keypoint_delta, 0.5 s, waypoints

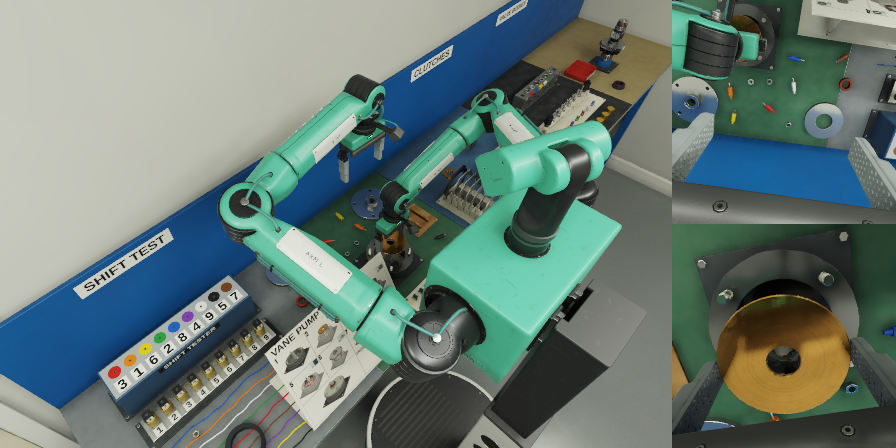R 155 1151 880, 1 100 0, -70 0 -71, 104. L 49 768 827, 0 100 0, -73 0 -69, 110. Base. Camera 1273, -2 77 64, 100 2 0

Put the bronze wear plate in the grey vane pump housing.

R501526499493499492507499506 L500500500 B500500500
